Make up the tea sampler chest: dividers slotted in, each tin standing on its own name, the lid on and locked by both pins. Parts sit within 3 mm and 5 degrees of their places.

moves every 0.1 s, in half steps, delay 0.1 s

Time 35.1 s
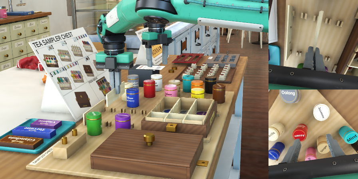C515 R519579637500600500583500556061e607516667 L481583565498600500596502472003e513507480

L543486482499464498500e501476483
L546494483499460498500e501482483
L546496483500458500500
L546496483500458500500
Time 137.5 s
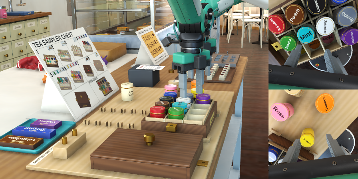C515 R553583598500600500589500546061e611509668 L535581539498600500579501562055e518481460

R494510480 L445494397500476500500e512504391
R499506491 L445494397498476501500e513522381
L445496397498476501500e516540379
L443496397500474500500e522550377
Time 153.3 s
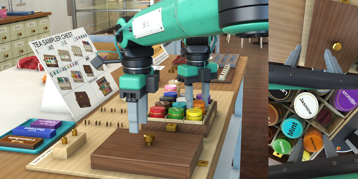C515 R542591538500600500589500546043e562508624 L497579469499600500532501595055e539504389

hold
R501500502500500500512
hold
hold
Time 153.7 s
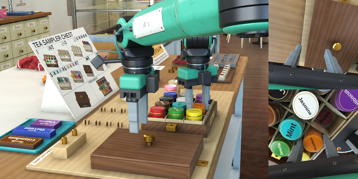C515 R543594538500600500589500546055e562509624 L497579469499600500532501595055e539504389

hold
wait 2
R503482501
R503464505
R498446527
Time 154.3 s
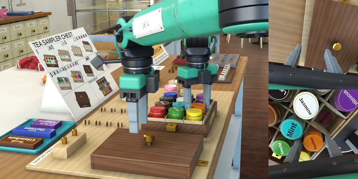C515 R542592538500600500589500546055e562509624 L497579469499600500532501595055e539504389

R492442555
R486460587e549478566
R483484605500500500503e557492575
R481498613e561500575
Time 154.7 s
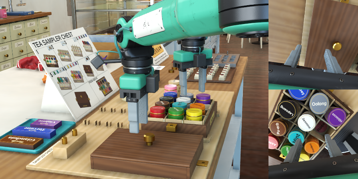C515 R540583551500600500589500546056e569503634 L497579469499600500532501595055e539504389

R481500616e563504571
R481500616e565506566
R481498616e562510558
R481498616e561510552
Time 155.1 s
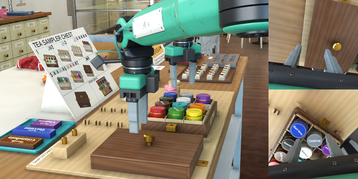C515 R535583575500600500589500546058e583503649 L497579469499600500532501595055e539504389

R481500616500500500504e560508547
R482502610
R484502602
R488506578
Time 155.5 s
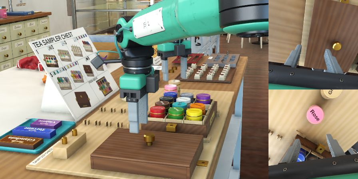C515 R531583598500600499589500546062e596505660 L497579469499600500532501595055e539504389

R492510552
R497510525
R499508510
hold
